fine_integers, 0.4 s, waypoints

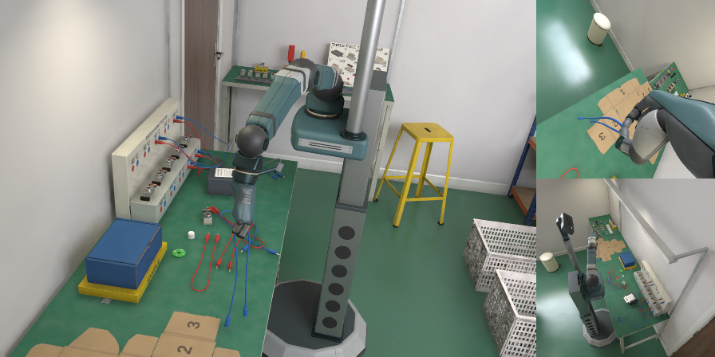R 185 705 1117, 24 -27 -93, -22 92 -32, 0, tips 17 39 107, 19 52 109, 7 45 63. Base. Camera -49 1718 1824, 15 -87 -47, -97 -21 8
18538,70496,111700,-3760,28783,-4507,0,1745,3916,10707,1894,5206,10858,669,4516,6251,0,0,0

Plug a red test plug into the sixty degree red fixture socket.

17626,58683,102427,-3596,28809,-4547,0,1893,5090,10046,2151,4060,10111,669,4444,6318,0,0,1
